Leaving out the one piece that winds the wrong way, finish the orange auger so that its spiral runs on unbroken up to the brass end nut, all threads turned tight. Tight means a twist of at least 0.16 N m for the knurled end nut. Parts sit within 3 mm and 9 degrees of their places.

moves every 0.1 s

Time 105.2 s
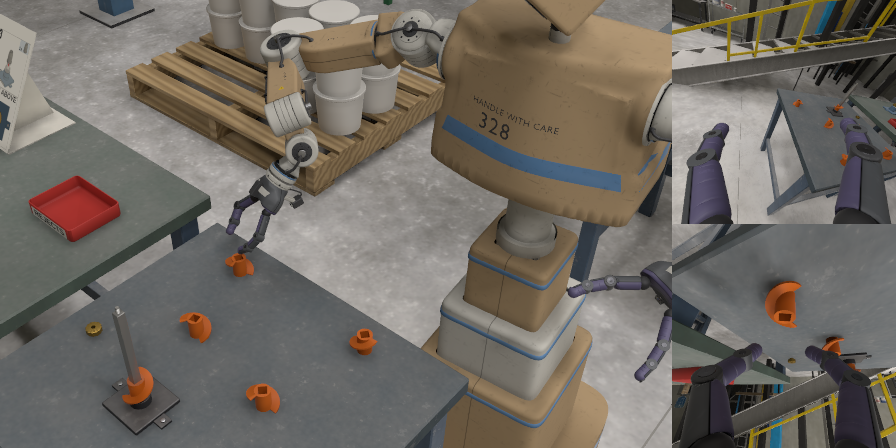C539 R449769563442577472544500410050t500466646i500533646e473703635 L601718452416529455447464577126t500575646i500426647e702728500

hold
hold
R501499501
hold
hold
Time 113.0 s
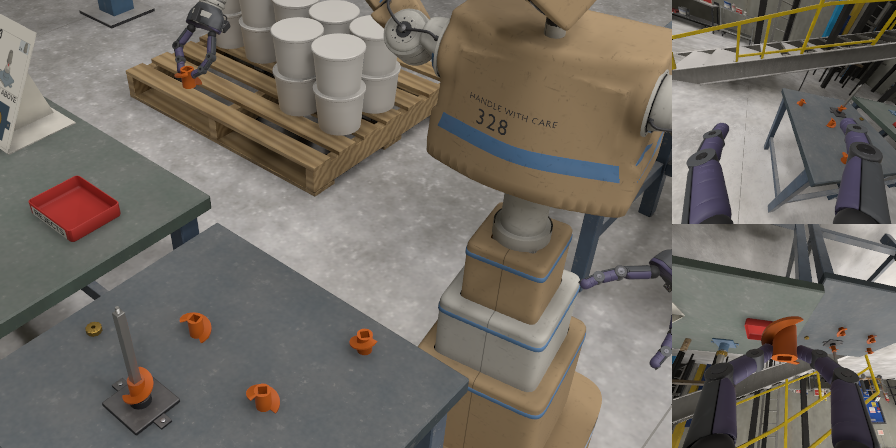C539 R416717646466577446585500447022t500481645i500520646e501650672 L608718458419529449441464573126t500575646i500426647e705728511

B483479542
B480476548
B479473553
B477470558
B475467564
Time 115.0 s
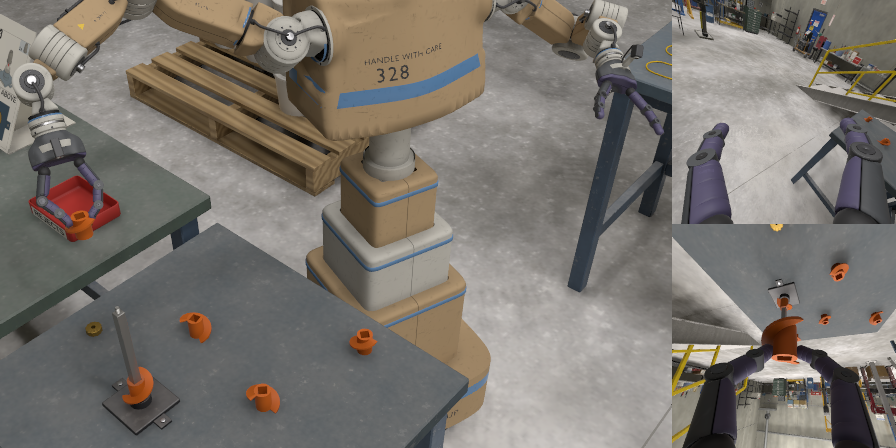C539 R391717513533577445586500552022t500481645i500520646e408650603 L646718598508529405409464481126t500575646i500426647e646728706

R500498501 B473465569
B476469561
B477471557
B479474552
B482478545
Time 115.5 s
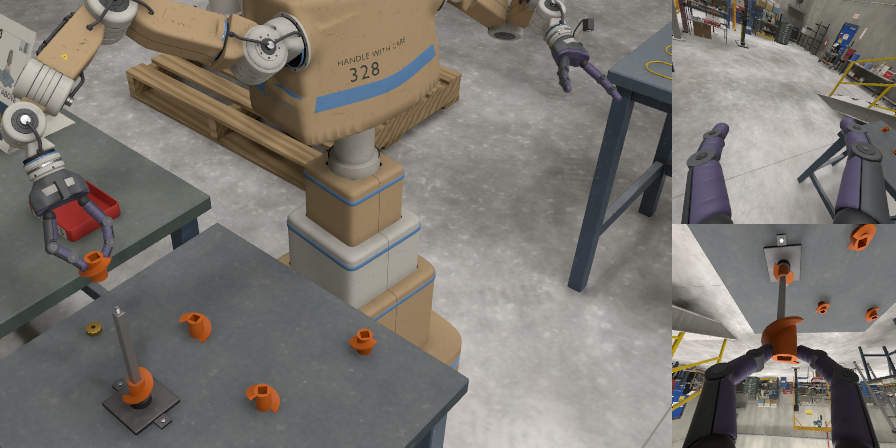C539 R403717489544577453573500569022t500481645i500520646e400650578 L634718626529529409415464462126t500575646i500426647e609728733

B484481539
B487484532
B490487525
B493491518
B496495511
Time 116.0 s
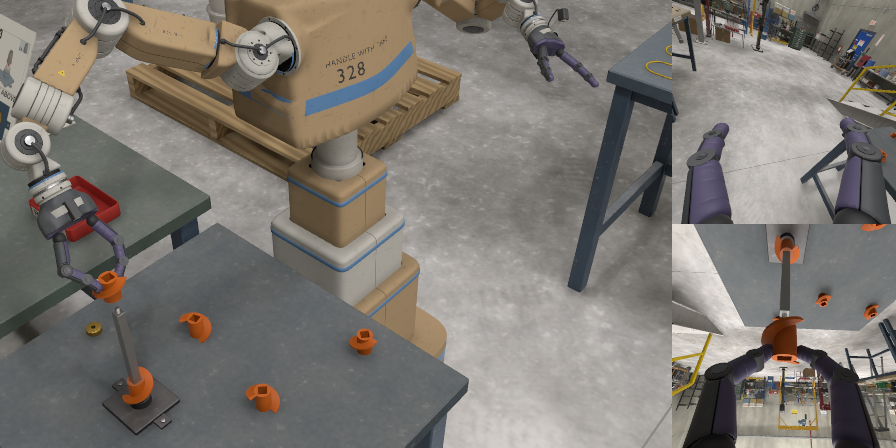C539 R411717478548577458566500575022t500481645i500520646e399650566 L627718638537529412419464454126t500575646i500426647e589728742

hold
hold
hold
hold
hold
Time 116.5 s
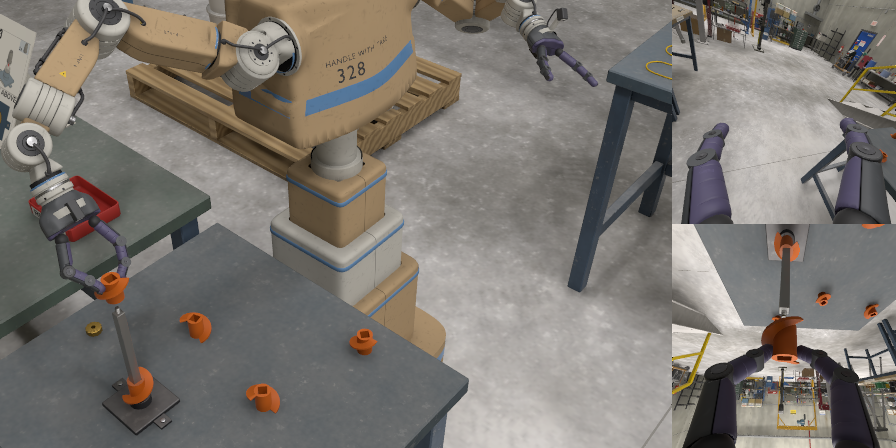C539 R412717478548577458565500576022t500481645i500520646e399650565 L627718638538529412419464453126t500575646i500426647e588728743

hold
hold
hold
R500499501500499500500
R500502500500498500500
R500504499500498500500
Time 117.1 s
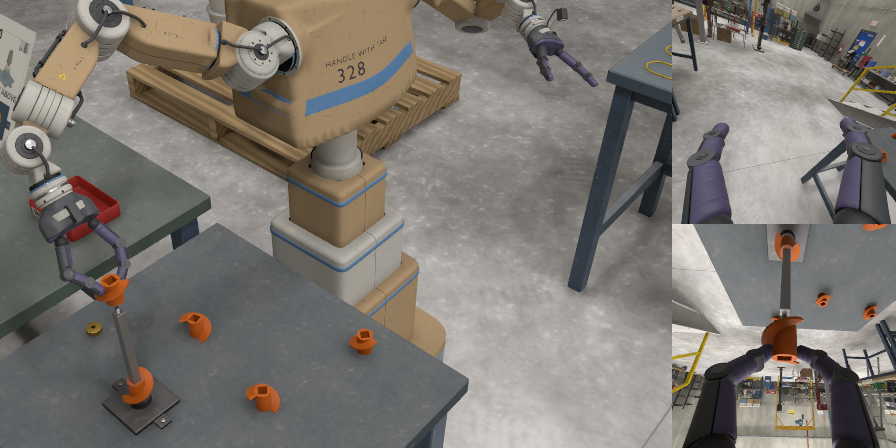C539 R411718477549577459564500577022t500481645i500520646e399651564 L627718638538529412419464453126t500575646i500426647e588728743

R501504500500498500500
R501503501500498500500
R501503501500498500500
R500503500
R500504501
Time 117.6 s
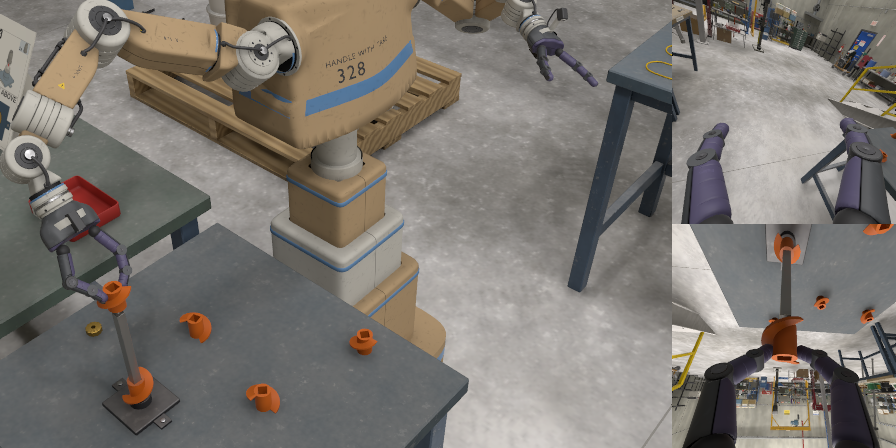C539 R412721477550577461562500579022t500481645i500520646e399653561 L627718638538529412419464453126t500575646i500426647e588728743

R500504501
R500503502
R500503502
R500503502
R500504501
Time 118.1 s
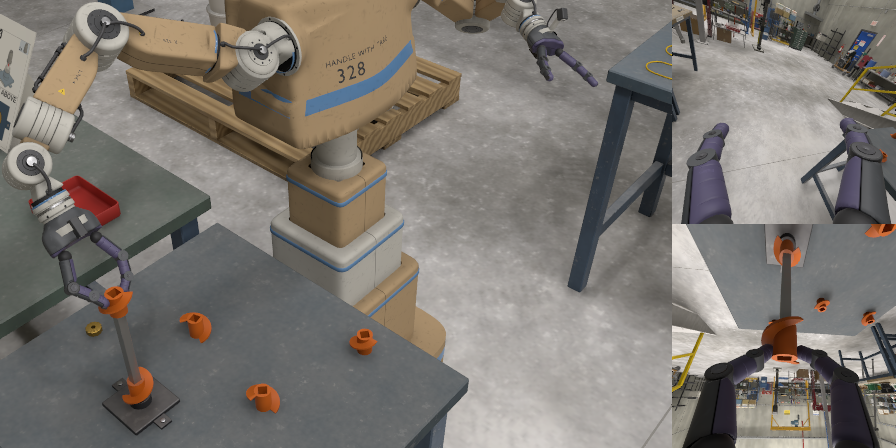C539 R412724477550577461562500579022t500481645i500520646e399655561 L627718638538529412419464453126t500575646i500426647e588728743

R500504501
R500503501
R500501502
hold
hold
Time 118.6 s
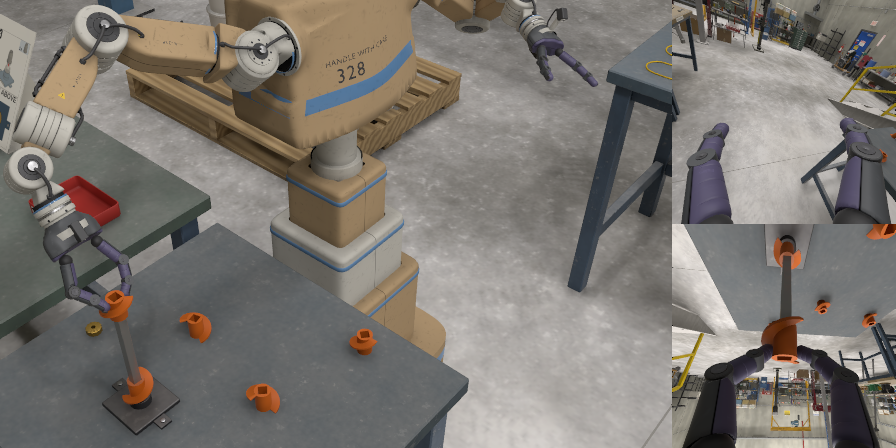C539 R412726477550577461562500579022t500481645i500520646e399656561 L627718638538529412419464453126t500575646i500426647e588728743

hold
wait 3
R501497502
hold
hold
R501500501
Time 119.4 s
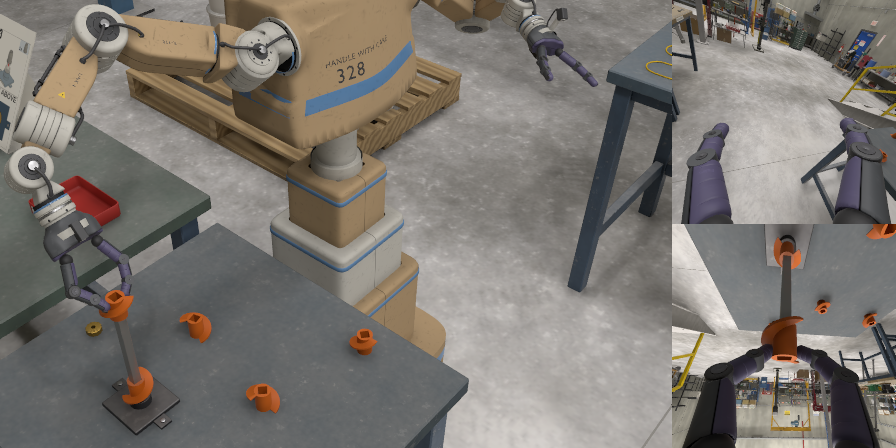C539 R412726477550577460562500579022t500481645i500520646e399655561 L627718638538529412419464453126t500575646i500426647e588728743

R501510501
R501522502t500522490i500467483
R501535501
R501542501500499500500
R501546501
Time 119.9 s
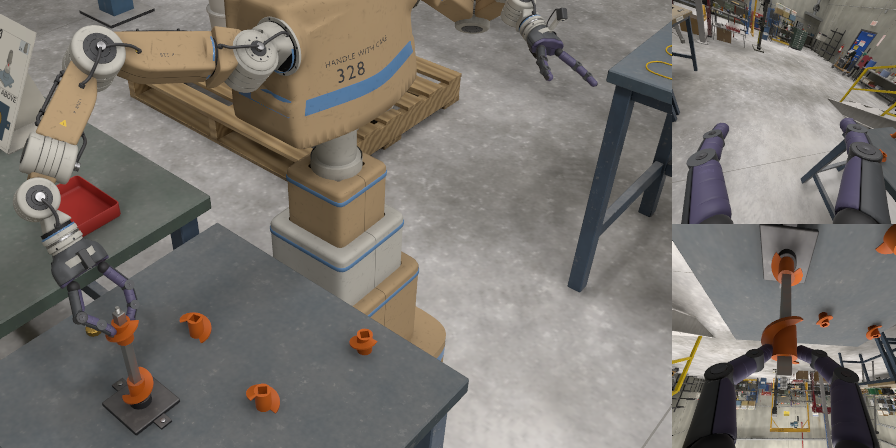C539 R412742477551577461561500579022t500481645i500520646e397663558 L627718638538529412419464453126t500575646i500426647e588728743

R501546501
R502546501
R502543501
R502532501
R502519500
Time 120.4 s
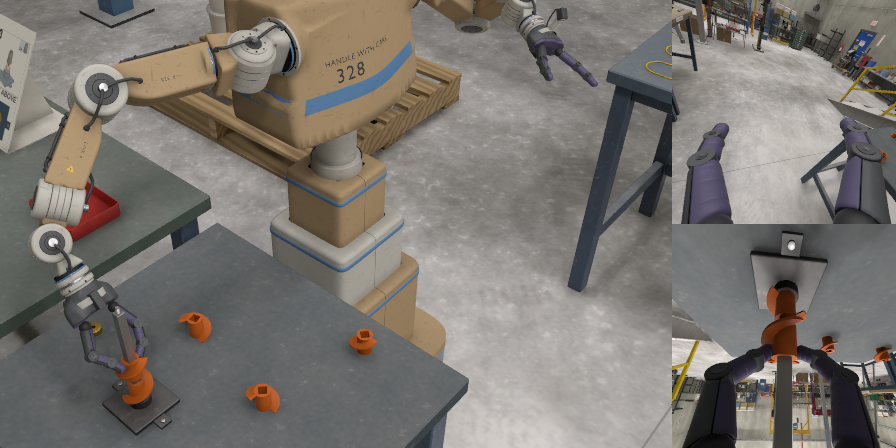C539 R412764477551577461561500579022t500481645i500520646e397678553 L627718638538529412419464453126t500575646i500426647e588728743

R502508501
R502504501
hold
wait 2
R500498501
hold
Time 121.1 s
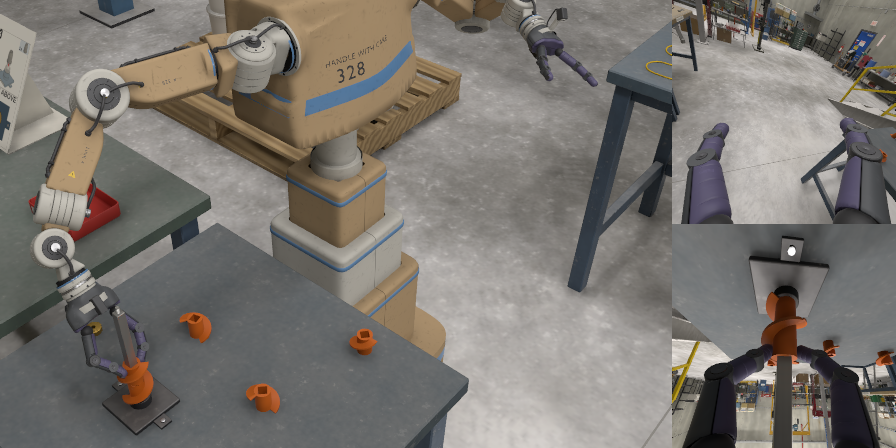C539 R412766477550577461561500579022t500481645i500520646e398679552 L627718638538529412419464453126t500575646i500426647e588728743

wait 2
R501498501t500514495i500479492
R502499500t500502499i500496499
Rt500498500i500502500
Rt500496500i500503500
Rt500496500i500504500
hold
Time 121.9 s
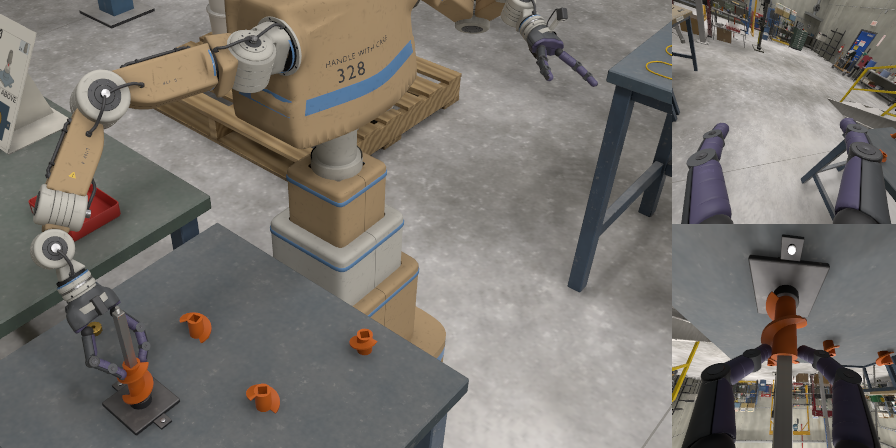C539 R412766477550577461561500579028t500478645i500523646e398680552 L627718638538529412419464453126t500575646i500426647e588728743

L500499501
Rt500498500
R499497502t500492501i500505500
R493489506t500488501i500507500
R486477512t500491501
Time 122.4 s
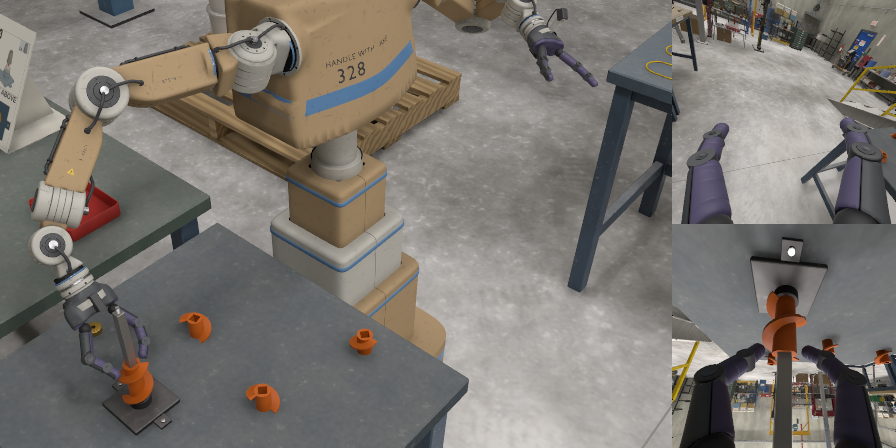C539 R411765477550577461561500579042t500470646i500529646e397679553 L627718638538529412419464453126t500575646i500426647e588728743

R477462520500501500500t500497500i500504500
R473448525500502500500
R479439519499503500500
R488433512500505499500
R502432504500507499500
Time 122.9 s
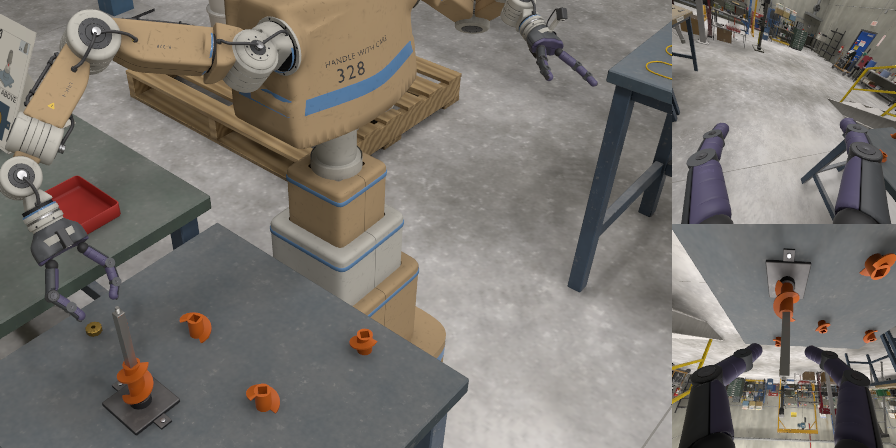C539 R400734486547577457567501574049t500466646i500532646e394660566 L627718638538529412419464453126t500575646i500426647e588728743

R516438500500508499500
R537456504500509499500
R556479510500509499500
R565498514500509499500
R566511515500510499500
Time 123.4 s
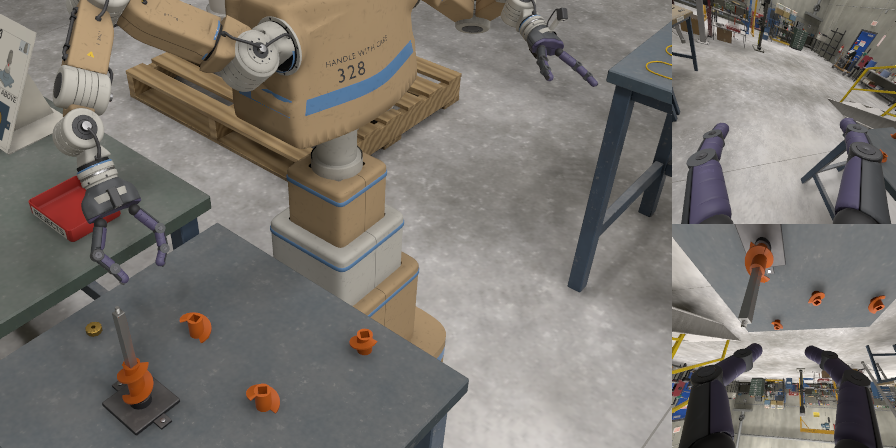C539 R425721490539577449579501561049t500466646i500532646e398644578 L627718638538529412419464453126t500575646i500426647e588728743

R565519516500509499500
R563522516499508499500
R562524516499507499500
R561526516500506499500
R561528517500505500500
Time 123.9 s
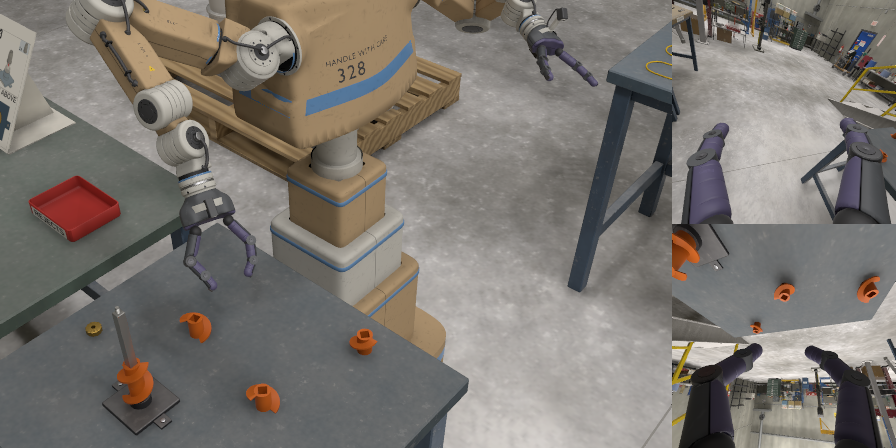C539 R459735498532577444587500550049t500467646i500532646e400646568 L627718638538529412419464453126t500575646i500426647e588727743

R559528516
R556527515
R552526514500500500500e527551440
R541520511e522560453
R526512507e515556471
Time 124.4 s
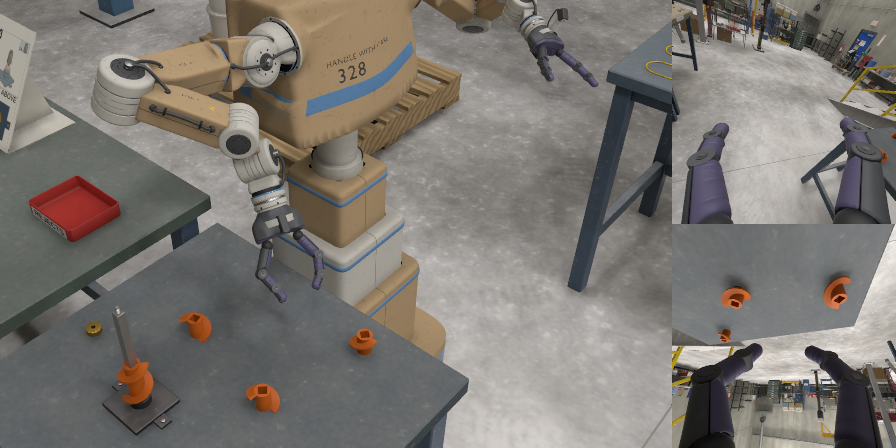C539 R485748505531577444587500549049t500467646i500532646e413667538 L627718638538529412419464453126t500575646i500426647e588728743

R516508505
R512507504
R512508503e516555489
R513508503500501500500e520535489
R514508504e523516488
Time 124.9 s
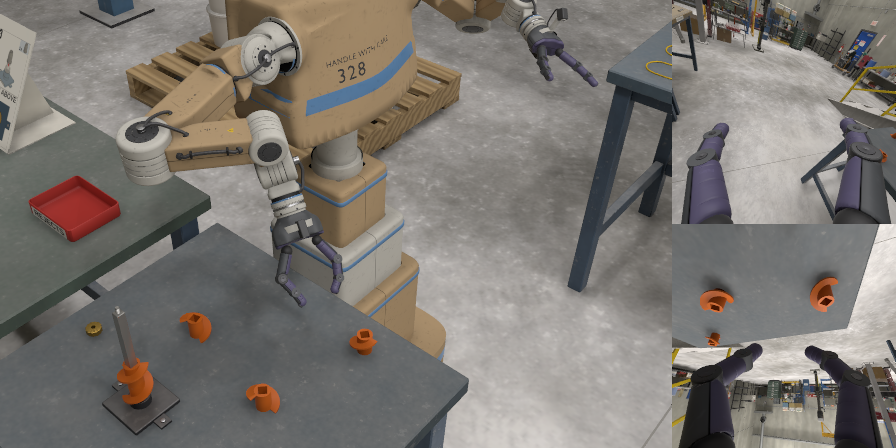C539 R493753507532577444587499549049t500467646i500532646e420692531 L627718638538529412419464453126t500575646i500426647e588728743

R515507504499500500500e524505488
R519511506e530501485
R523516507e537502485
R526518507e542502486
R527519508e543504488
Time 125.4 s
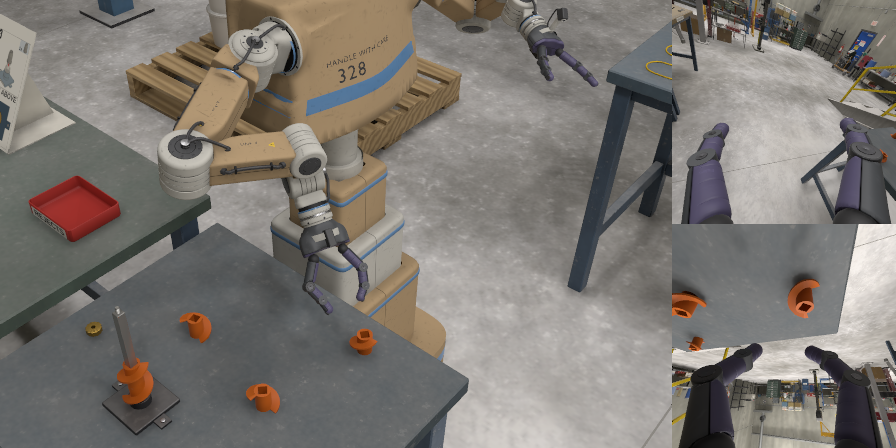C539 R505761510532576444587500549049t500467646i500532646e437694524 L627718638538529412419464453126t500575646i500426647e588728743

R524520508e537505492
R521521507e531506496
R512514505e519503499
R504504502e506502500
Re500501501
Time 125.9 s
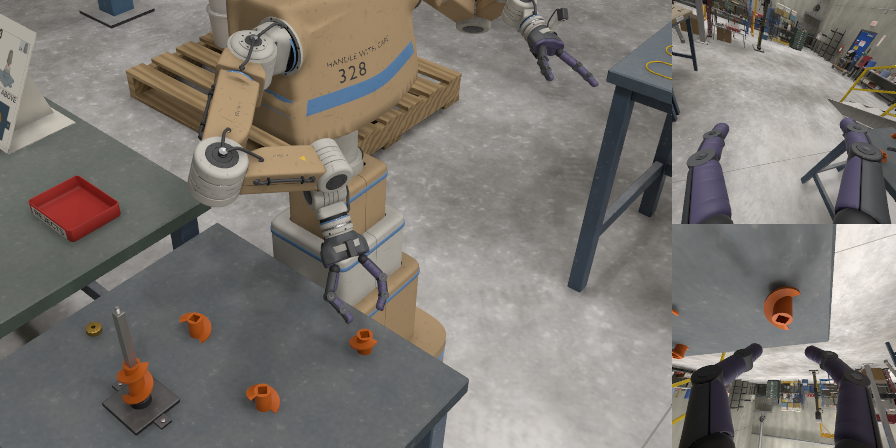C539 R513768512531576444587500549049t500467646i500532646e450696521 L627718638538529412419464453126t500575646i500426647e588728743

R498499501
hold
hold
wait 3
R499499500
hold
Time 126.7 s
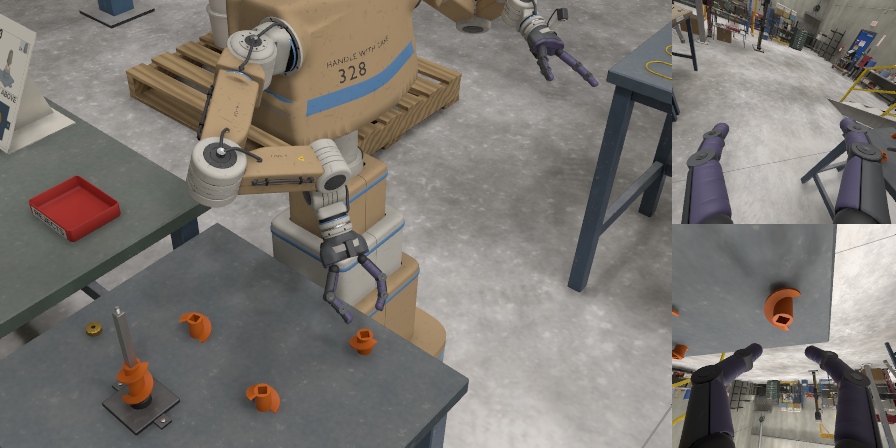C539 R513768512532576444587500549049t500467646i500532646e450696522 L627718638538529412419464453126t500575646i500426647e588728743

hold
hold
R500505499500501500500
R500513497
R500519497500501500500t500505499i500492499
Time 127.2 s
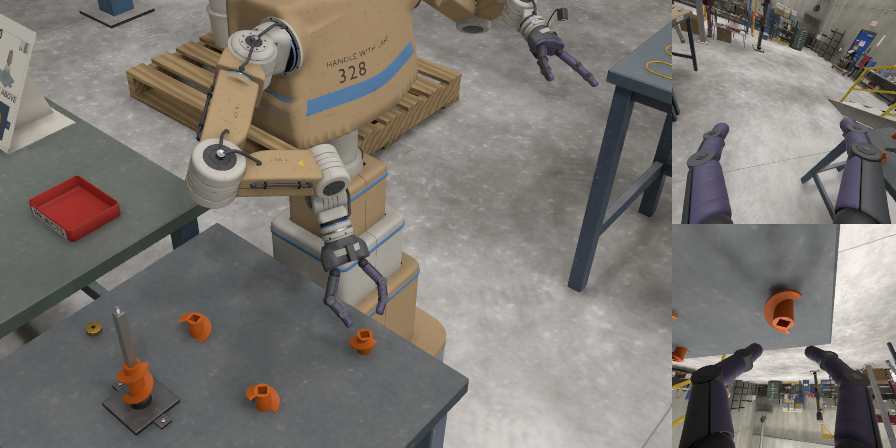C539 R513771511531577443588500548049t500467646i500532646e449698522 L627718638538529412419464453126t500575646i500426647e588728743

R500521498500501500500t500504500i500497500
R500520499t500507499i500490498
R499517500500500500500t500503501i500498501
R499512501t500504500i500494500
R499506502t500510497i500485496
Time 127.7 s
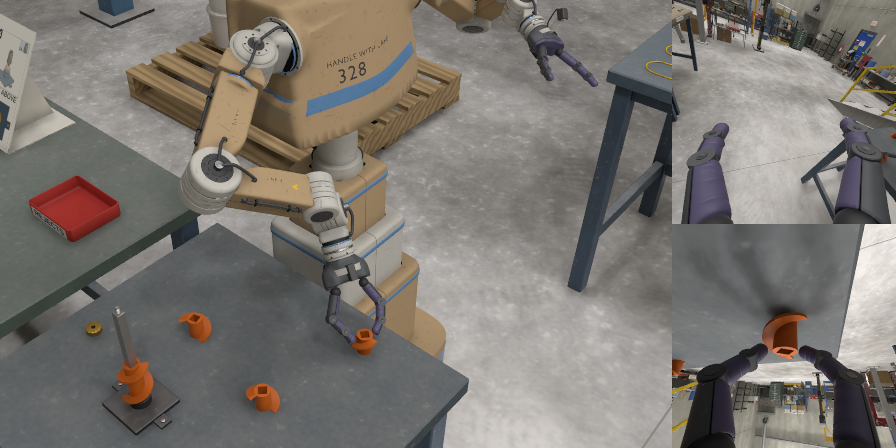C539 R513781510529577443589501546035t500473646i500525646e446702523 L627718638538529412419464453126t500575646i500426647e588728743

Rt500504501i500496501
R499499501t500502501i500503501
R500499501t500505499i500492498
Rt500515494i500477490
Rt500518492i500471487
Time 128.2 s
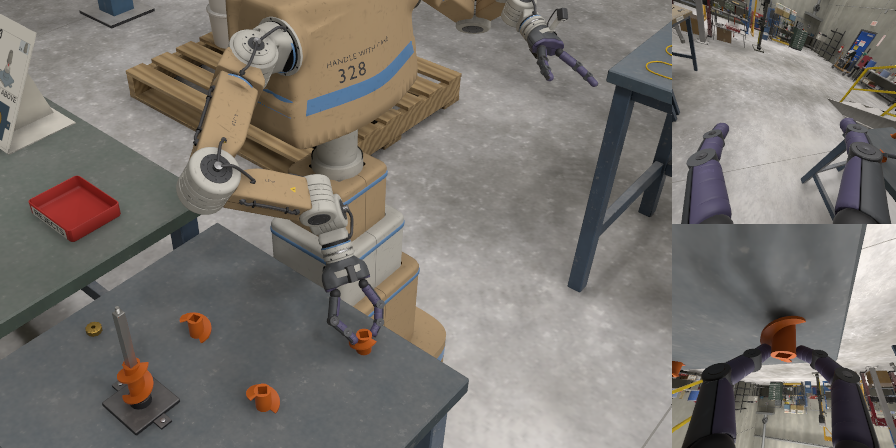C539 R513782510530577443588501547026t500478645i500520646e446702524 L627718638538529412419464453126t500575646i500426647e588728743

Rt500518493
Rt500520491i500471486
Rt500521491i500470485
R499497501t500523490i500468484
R498487501t500522491
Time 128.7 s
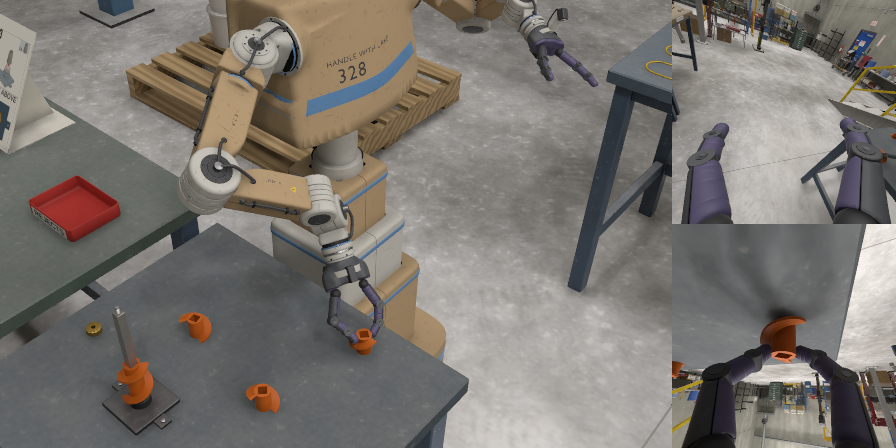C539 R513782510530577443588501547023t500479645i500519645e446702524 L627718638538529412419464453126t500575646i500426647e588728743

R495474499
R483461494
R469454490
R459453487
R454455485
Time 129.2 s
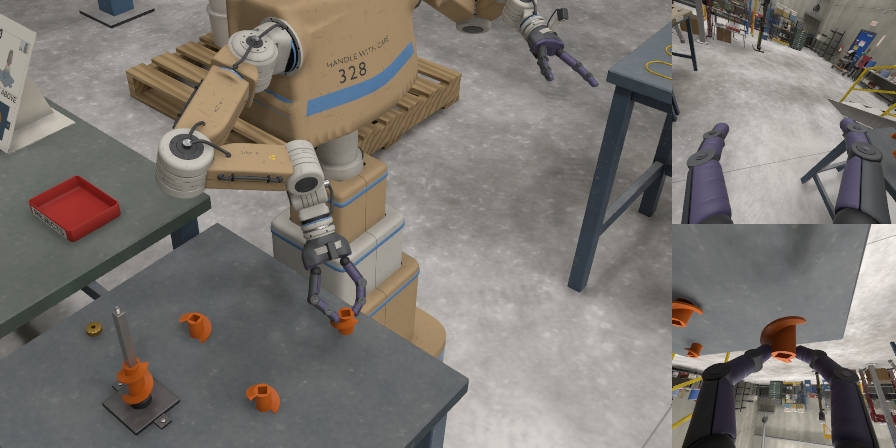C539 R502763507530577443588500547023t500479645i500519645e433692525 L627718638538529412419464453126t500575646i500426647e588728743

R452458485
R450459485
R451462485500502500500
R451462485499505500500e458489539
R452463485499511500500
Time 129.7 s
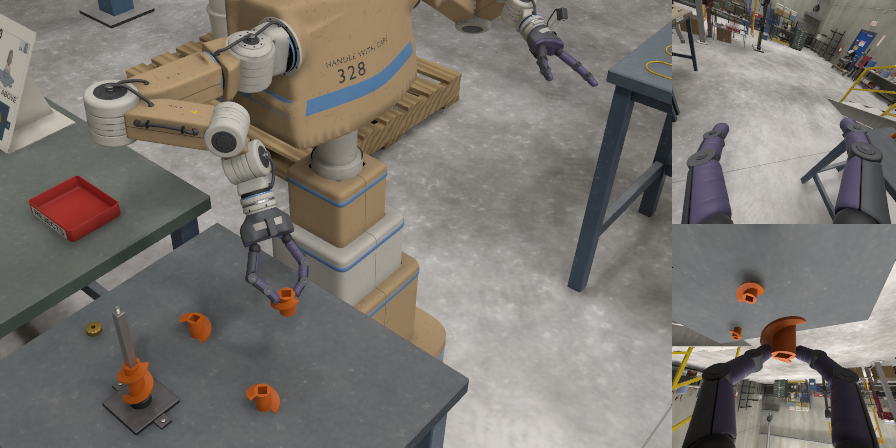C539 R479745499529577443589500545023t500479645i500519645e404680544 L627718638538529412419464453126t500575646i500426647e588728743

R452466485500516500500e483489523
R452468485500519501500e489479517
R452468486499520501500e493472516
R451469485499522500500e496467516
R450472485500522500500e499465516
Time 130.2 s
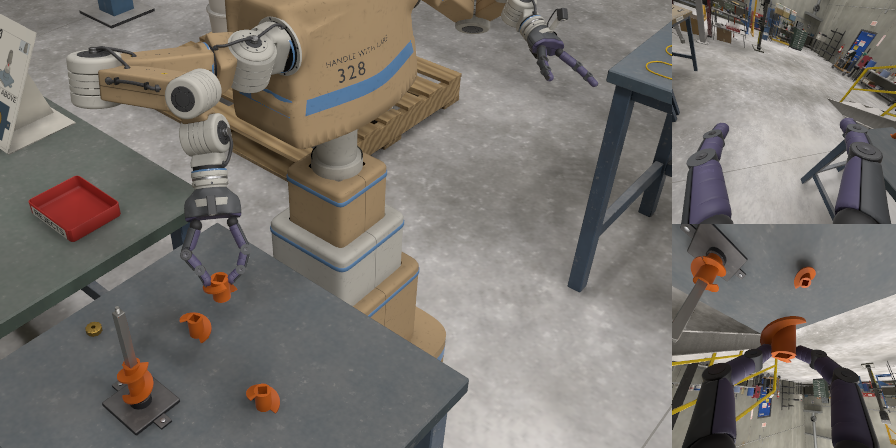C539 R453728490510577436599500516023t500479645i500519645e397669555 L627718638538529412419464453126t500575646i500426647e588728742

R451475485500521501500e502462516
R450478484499521501500e507460515
R447482483499520501500e506472512
R447486484499517501500
R454493487499513500500
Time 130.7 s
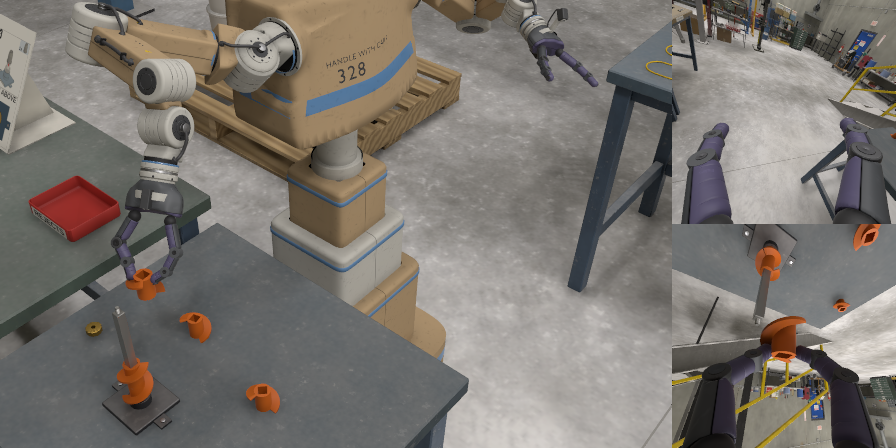C539 R425717481485577438598501478023t500479645i500519645e399654562 L627718638538529412419464453126t500575646i500426647e588728743

R466498491499509500500
R482499496499505501500
R494499500
hold
hold
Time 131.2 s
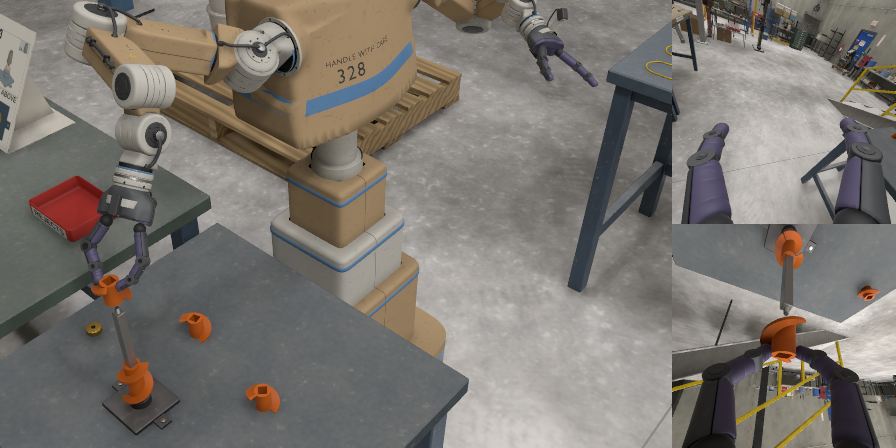C539 R413716477478576439594501467023t500479645i500519645e398654563 L627718638538529412419464453126t500575646i500426647e588728743

R500498502
hold
hold
R501498503
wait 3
R499499501
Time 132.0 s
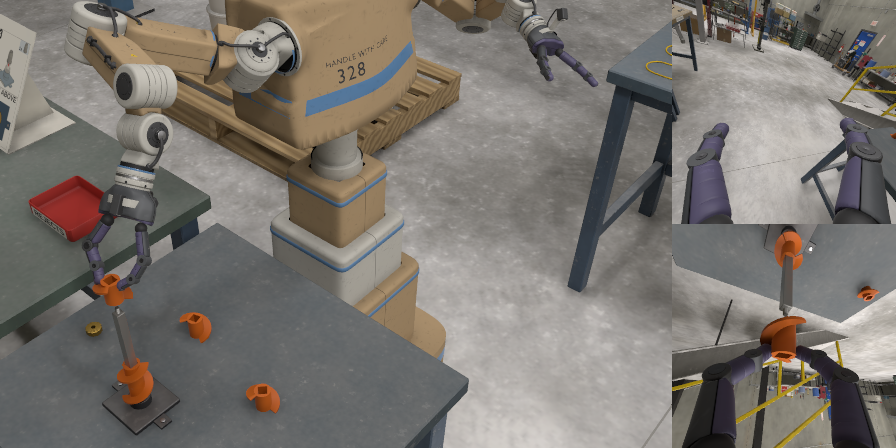C539 R413716477478576439594501467023t500479645i500519645e398654563 L627718638538529412419464453126t500575646i500426647e588728743

R499501501501499499500
R499503501501498499500
R499503501
R500503501500499499500
R500504501501499499500
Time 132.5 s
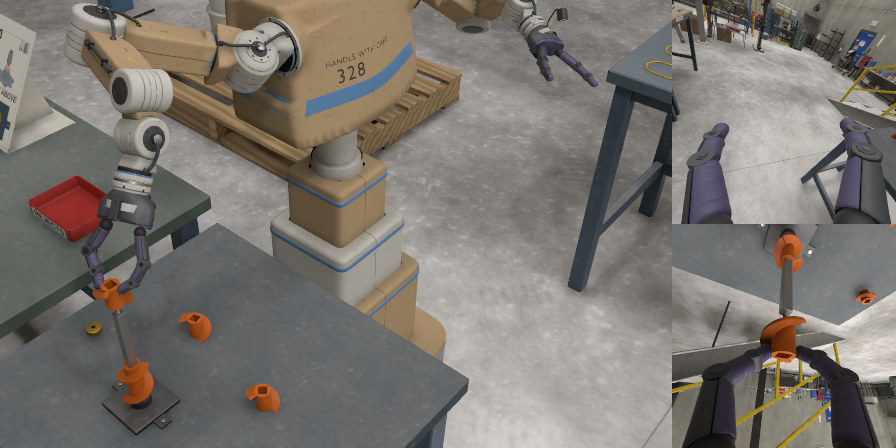C539 R413719477480577439595501469023t500479645i500519645e398655563 L627718638538529412419464453126t500575646i500426647e588728743

R500504501
R500503502
R500503502
R499503502
R500504502
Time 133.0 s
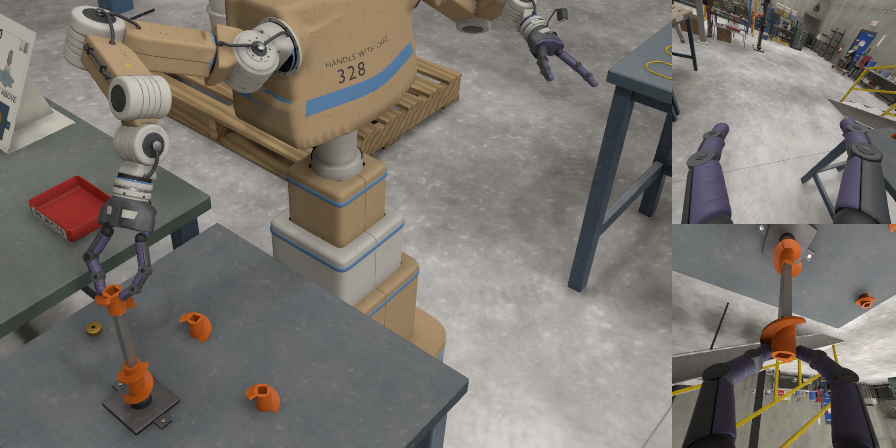C539 R413722477481578440595500470023t500479645i500519645e397656562 L627718638538529412419464453126t500575646i500426647e588728743

R500504502
R500503502
R500503502
R499502502
hold
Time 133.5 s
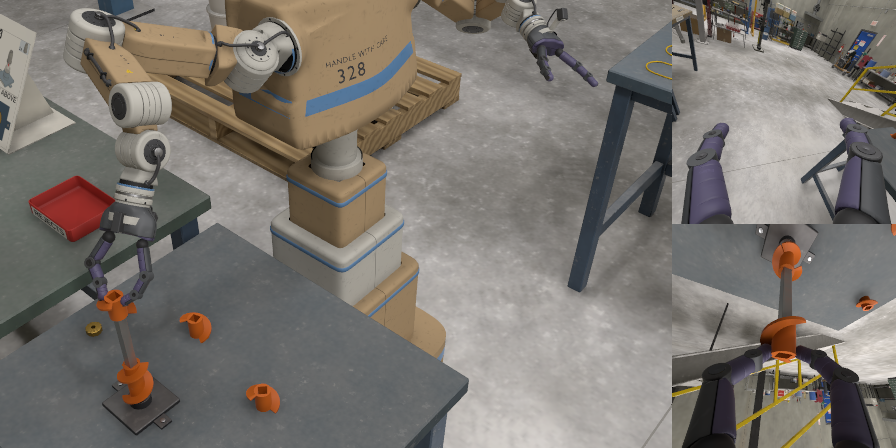C539 R413725477481578440595500470023t500479645i500519645e397657562 L627718638538529412419464453126t500575646i500426647e588728743

hold
hold
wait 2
R499497501
hold
hold
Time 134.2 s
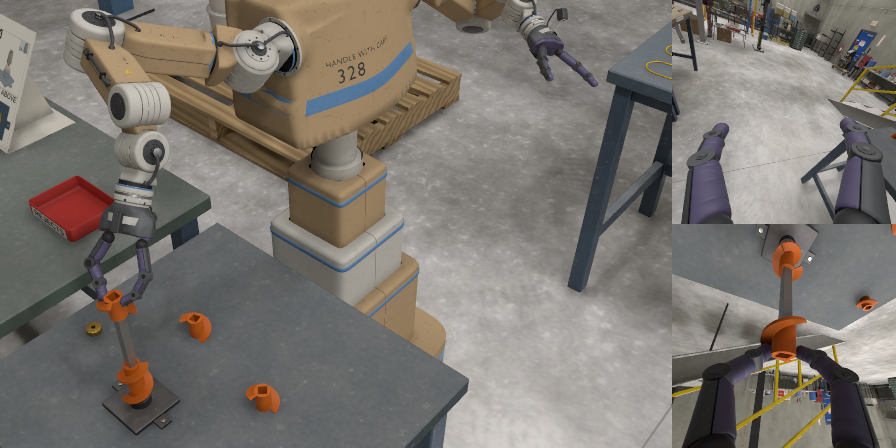C539 R413725477481578440595500470023t500480645i500519645e397657562 L627718638538529412419464453126t500575646i500426647e588728743

R500509502
R500523502
R500535502
R500543501
R499545501
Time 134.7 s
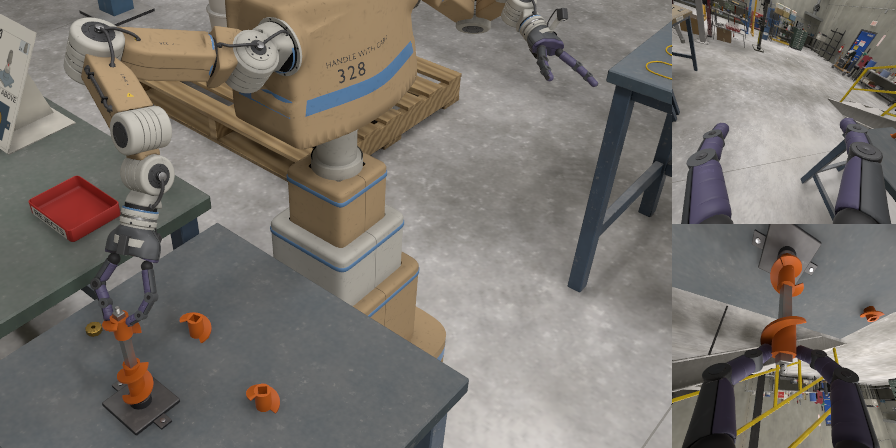C539 R413739477481578440595500470023t500480645i500519645e397662559 L627718638538529412419464453126t500575646i500426647e588728743

R499543501
R499530501
R499517501
R499508502
R499504501
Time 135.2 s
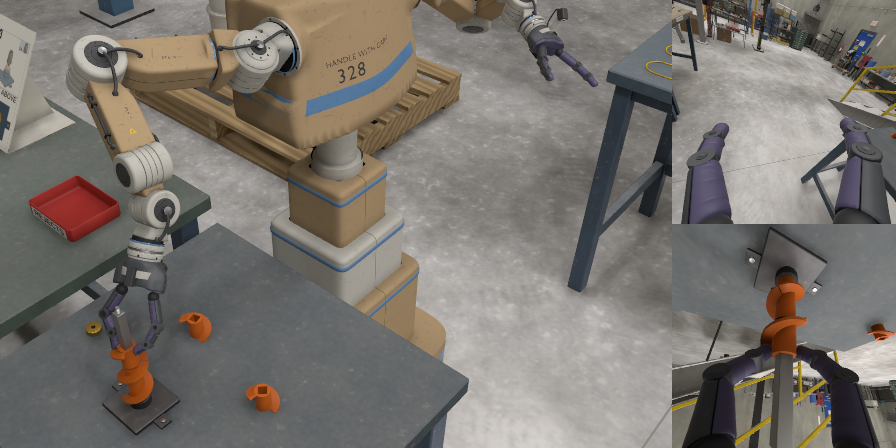C539 R413754477480577440595501470023t500480645i500519645e398667555 L627718638538529412419464453126t500575646i500426647e588728743

hold
hold
hold
Rt500511496i500482493
Rt500499500i500499500
Rt500498500i500502500
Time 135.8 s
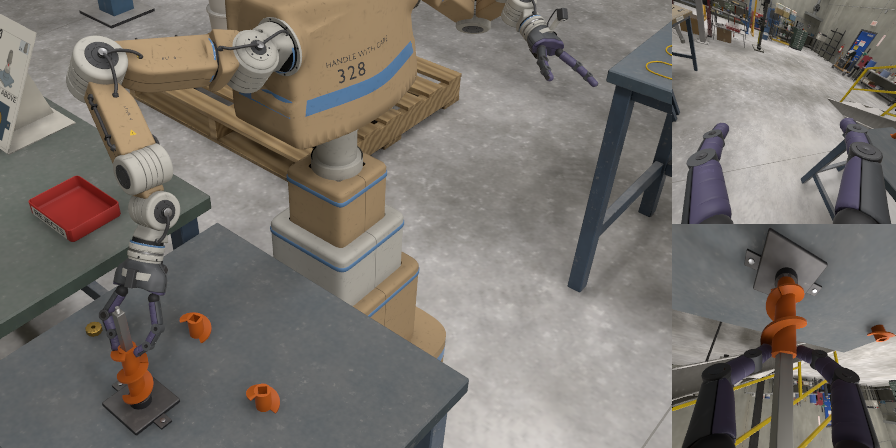C539 R413755477480577440595500470026t500478645i500521646e398667555 L627718638538529412419464453126t500575646i500426647e588728743

Rt500496500i500503500
hold
hold
Ri500501500
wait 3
R500499501
hold
hold
R503490508t500485501i500513501
